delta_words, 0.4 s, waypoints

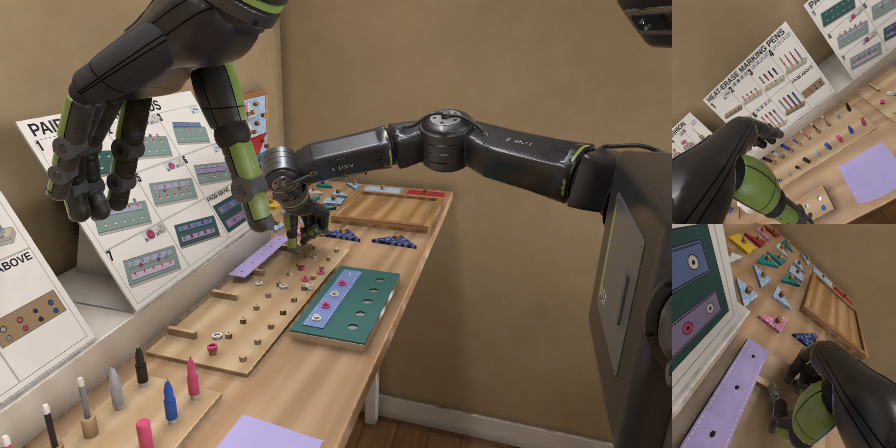R -73 420 998, 0 100 0, 38 0 93, 10, tips 17 29 108, 18 63 108, 6 43 74, -10 40 66, -21 39 59. L -105 108 335, 0 100 0, 94 0 -33, 96, tips 15 12 123, 21 -106 124, 4 -106 125, -13 -107 122, -28 -104 102. Base. Camera 435, 0 34 94, 100 0 0

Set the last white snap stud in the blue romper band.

R left 5 up 3 near 5 tipaway 0 close 2t501502498i500500500m500500500r500500500l500500500 L right 0 tipaway 0 B500500500
